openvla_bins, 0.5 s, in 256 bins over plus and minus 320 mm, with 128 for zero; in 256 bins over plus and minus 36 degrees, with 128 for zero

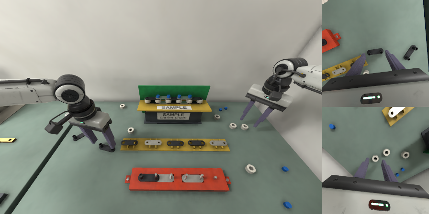R 418 64 561, 0 74 68, -70 -48 53, 48. L -235 144 484, 0 74 67, -97 -17 18, 76. Base. Camera 484, 0 -74 -68

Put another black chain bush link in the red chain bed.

128 128 128 128 128 128 95 128 136 135 128 128 128 152 128 128 128
